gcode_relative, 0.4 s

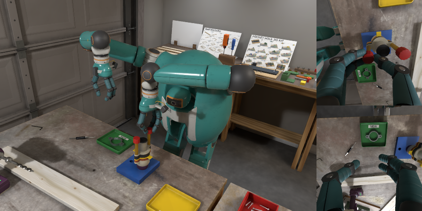R 414 -217 263, 0 -1 -100, -1 100 -1, 41, tips 0 -30 145, 12 29 146, -12 29 146. L 417 29 189, 0 0 -100, 98 -17 0, 15, tips 0 16 145, 12 -15 146, -12 -16 146. Base. Camera 1101 511 721, -75 -48 -45, -56 83 4

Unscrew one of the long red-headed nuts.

T1 G91 G1 X0.0 Y0.0 Z0.0 A0.0 B0.0 C0.0 S41.6
T2 G91 G1 X-0.9 Y1.7 Z1.1 A0.3 B0.5 C50.7 S0.2
